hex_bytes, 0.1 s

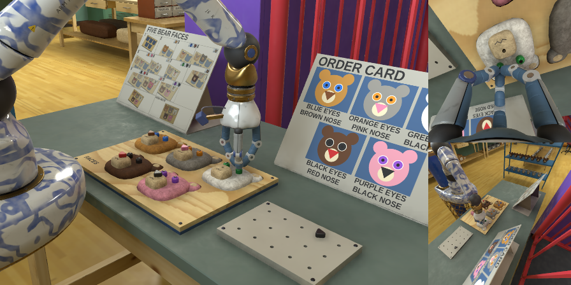R 59 425 911, 1 100 0, 16 0 99, 2, tips 0 -9 146, 8 5 146, -8 5 146. Base. Camera 488, 0 38 92, 100 0 0

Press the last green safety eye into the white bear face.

7967817D08007FE7E2E6E8007D080681F8108057DD813806800800800
